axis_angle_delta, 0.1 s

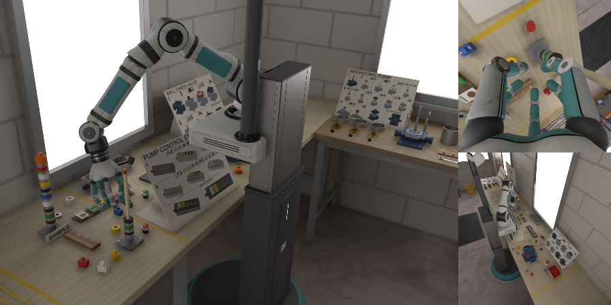R 278 488 917, -37 5 -93, -13 99 11, 46, tips 0 -31 147, 30 -10 147, 19 25 146, -18 24 146, -30 -9 147. Base. Camera -692 1415 1744, 45 -78 -43, -86 -51 4

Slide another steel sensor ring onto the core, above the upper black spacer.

position: 3.5 -0.4 1.2; rotation: -0.28 -0.82 -0.51 9.9; gripper: 4.3; thumb: 0.0 0.2 0.0; index: -0.2 0.1 -0.1; middle: -0.1 -0.1 0.0; ring: 0.1 -0.1 -0.1; little: 0.3 0.1 -0.1
base: 0.0 0.0 0.0
